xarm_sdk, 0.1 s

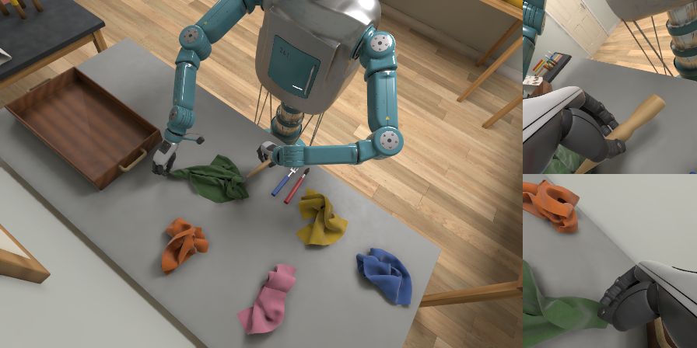R 684 -146 829, 14 0 -99, 99 0 14, 0, tips 16 42 123, 21 56 124, 5 57 123. L 423 131 871, 0 0 -100, 26 97 0, 16, tips 15 -31 125, 21 -62 126, 4 -62 126. Base. Camera 949 357 1792, -44 -20 -87, -60 79 12
right.set_servo_cartesian([684.5, -145.7, 829.1, 172.2, -0.2, 90.2])
right.set_gripper_position(0)
right.move_thumb(16.3, 42.2, 122.5)
right.move_index(20.9, 55.9, 124.1)
right.move_middle(4.6, 56.7, 123.5)
left.set_servo_cartesian([423.4, 131.2, 871.3, -179.9, -0.1, 165.1])
left.set_gripper_position(146)
left.move_thumb(15.0, -30.6, 124.9)
left.move_index(20.9, -61.9, 125.9)
left.move_middle(3.8, -62.3, 125.8)
base.move(0.0, 0.0, 0.0)

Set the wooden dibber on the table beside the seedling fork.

right.set_servo_cartesian([684.4, -145.7, 829.3, 172.2, -0.2, 90.2])
right.set_gripper_position(3)
right.move_thumb(16.6, 47.5, 120.4)
right.move_index(20.6, 51.1, 122.4)
right.move_middle(4.6, 56.0, 123.2)
left.set_servo_cartesian([412.6, 141.6, 869.5, -179.9, -0.1, 163.1])
left.set_gripper_position(14)
left.move_thumb(17.3, -45.9, 120.7)
left.move_index(20.5, -51.4, 122.6)
left.move_middle(3.9, -58.4, 124.4)
base.move(0.0, -0.1, 0.0)
